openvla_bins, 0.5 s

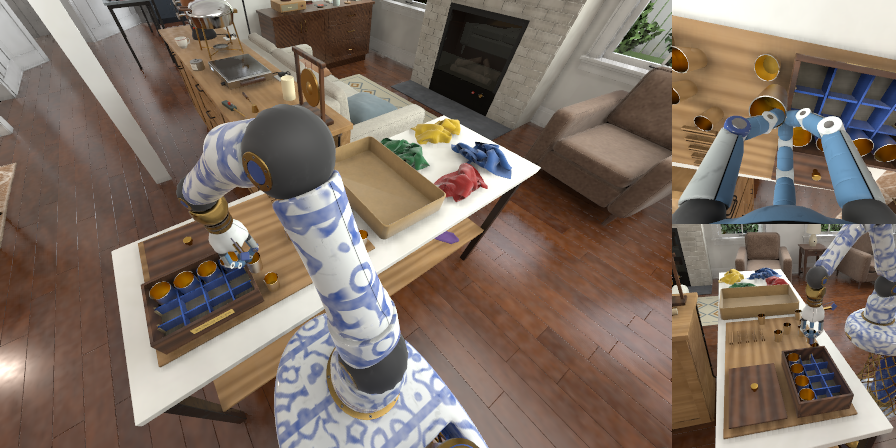R -249 95 704, 9 63 77, -98 21 -6, 0, tips 0 -8 146, 6 5 145, -5 5 145. Base. Camera 756, 0 -64 -77

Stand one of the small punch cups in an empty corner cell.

102 158 106 131 149 148 21 128 128 128 128 128 128 128 128 128 128 128 128
